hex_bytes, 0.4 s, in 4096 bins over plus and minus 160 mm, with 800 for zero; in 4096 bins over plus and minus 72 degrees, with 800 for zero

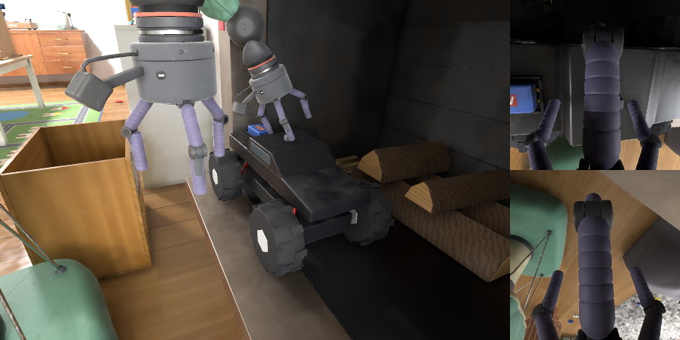R -82 157 318, 1 100 0, 100 -1 -9, 102. L 85 215 658, 43 90 4, 76 -34 -55, 102. Camera 426, 0 44 90, 100 0 0

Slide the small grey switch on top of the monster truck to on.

8008008008008008000087E57BC7B180080280264E
